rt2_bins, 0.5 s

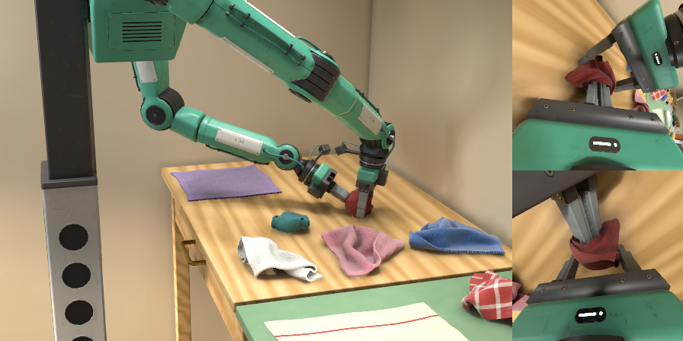R 630 -16 156, -10 5 -99, 57 82 -2, 73. L 601 1 173, 71 -50 -50, -11 -78 62, 3. Base. Camera -136 -1748 846, 25 92 -30, 97 -26 0

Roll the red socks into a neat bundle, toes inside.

0 127 128 128 128 128 128 121 128 128 128 128 128 128 250 128 128 128
